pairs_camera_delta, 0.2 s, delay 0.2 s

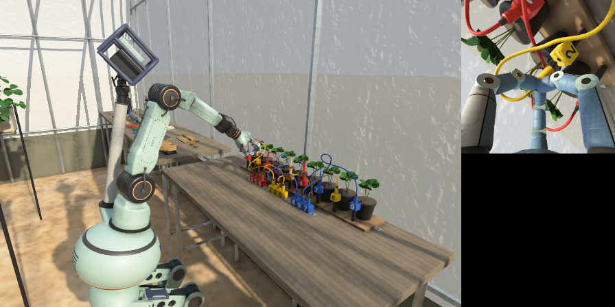R 141 -16 1473, 72 52 46, -59 11 80, 0, tips 0 -8 133, 5 4 130, -8 7 134. Base. Camera 561, -1 -95 -30

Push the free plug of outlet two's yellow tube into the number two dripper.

position x=+1 y=+7 z=+4 rotation rx=+0.5 ry=+0.0 rz=+0.0 grip=+5 thumb thumb_x=+0 thumb_y=+15 thumb_z=-12 index index_x=-14 index_y=-9 index_z=-13 middle middle_x=+19 middle_y=-14 middle_z=-19 | base forward=+0 left=+0 turn_left=+0.0
